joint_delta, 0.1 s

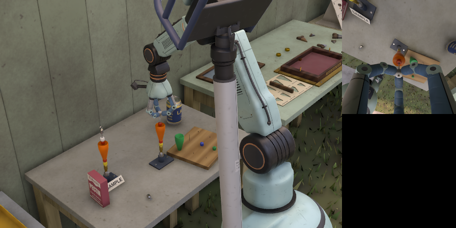R joints 1 19 102 0 52 81, 473 -13 219, 0 0 -100, 13 -99 0, 11, tips 0 -14 132, 12 7 132, -12 7 132. Torso joints 287. Base. Camera -665 917 1119, 65 -56 -52, -66 -75 -2

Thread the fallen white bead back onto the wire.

R500517512500471500489t500502498i497498498m503498498 B500500500
